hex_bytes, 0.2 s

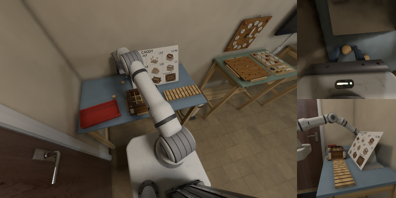R -212 713 732, 14 99 4, 26 0 -97, 46. Base. Camera 738, 0 83 56, 100 0 0

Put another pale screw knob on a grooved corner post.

7FB80180D800800800941800800800
